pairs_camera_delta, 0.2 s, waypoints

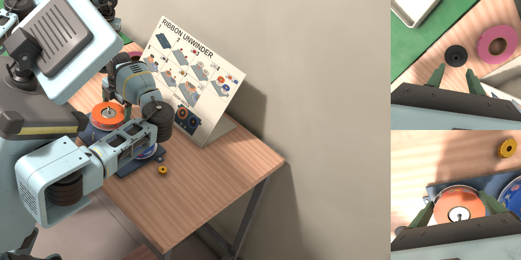R -288 -73 1698, -15 71 69, 72 55 -41, 105. L -359 -340 1858, -16 71 69, 98 21 1, 51. Base. Camera 2054, 15 -71 -69

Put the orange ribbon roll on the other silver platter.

R: position x=+0 y=+0 z=+0 rotation rx=+0.2 ry=+0.2 rz=-0.2 grip=+3 | L: position x=-2 y=+10 z=+9 | base forward=+0 left=+0 turn_left=+0.0
